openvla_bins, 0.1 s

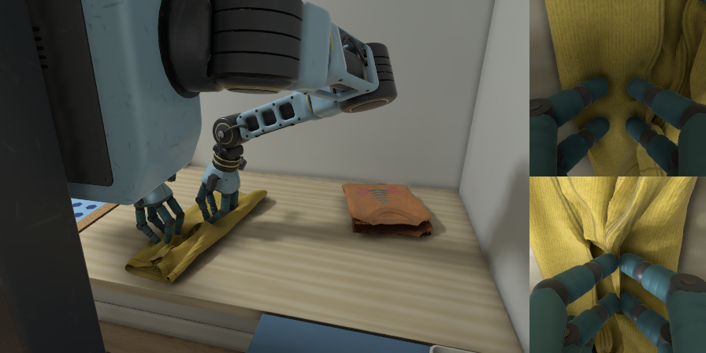R -121 89 917, -25 85 47, 85 42 -31, 0, tips 18 -7 132, 19 8 132, -19 6 132, -19 -4 132. L -220 130 863, 27 92 27, 87 -12 -48, 14, tips 18 15 131, 19 -15 131, -19 -15 131, -19 15 131. Base. Camera 465, -2 -93 -38

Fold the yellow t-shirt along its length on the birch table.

129 129 128 127 129 125 0 128 128 128 128 128 128 128 128 128 128 128 128 128 128 128 128 128 128 33 128 128 128 128 128 128 128 128 128 128 128 128 128 128 128
